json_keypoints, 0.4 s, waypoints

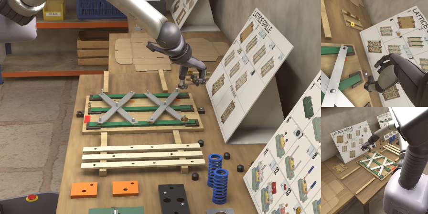R 513 -409 77, 0 0 -100, 97 26 0, 18, tips 14 18 90, 14 61 91, 5 37 62, -8 34 55. Base. Camera -46 -1701 628, 31 86 -40, 94 -33 1
{"arm": {"points": [513.2, -408.4, 196.7, 495.2, -413.6, 76.6, 531.5, -403.8, 76.7], "thumb": [13.9, 18.3, 90.1], "index": [14.1, 60.6, 91.2], "middle": [5.5, 36.6, 62.3], "ring": [-8.5, 33.5, 55.1]}, "base": [0.0, 0.0, 0.000]}

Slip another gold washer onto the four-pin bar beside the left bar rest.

{"arm": {"points": [600.2, -262.5, 196.6, 582.4, -267.3, 76.6, 618.7, -257.4, 76.7], "thumb": [13.9, 18.4, 90.0], "index": [14.1, 60.6, 91.1], "middle": [5.5, 36.6, 62.4], "ring": [-8.5, 33.8, 54.8]}, "base": [-0.2, -0.1, 0.000]}
